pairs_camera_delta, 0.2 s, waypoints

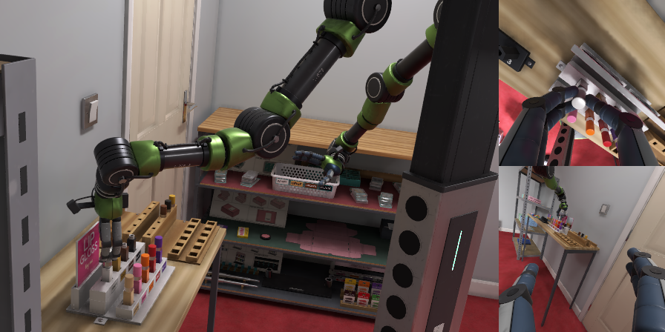R 210 11 1948, -77 11 -63, -52 -68 52, 126, tips 0 -75 146, 12 74 147, -12 74 147. L -309 188 1209, -8 96 25, -43 -26 87, 7, tips 0 12 144, 12 -13 146, -12 -12 146. Base. Camera 705, 10 -95 -31

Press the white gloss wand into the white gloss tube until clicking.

R: position x=+0 y=+0 z=+0 rotation rx=+0.2 ry=-0.3 rz=-0.3 index index_x=+0 index_y=+0 index_z=+0 middle middle_x=+0 middle_y=+0 middle_z=+0 | L: position x=-1 y=+4 z=+1 rotation rx=+0.9 ry=+0.1 rz=+0.2 grip=-7 thumb thumb_x=+0 thumb_y=-19 thumb_z=-9 index index_x=+0 index_y=+19 index_z=-9 middle middle_x=+0 middle_y=+17 middle_z=-8 | base forward=+0 left=+0 turn_left=+0.0
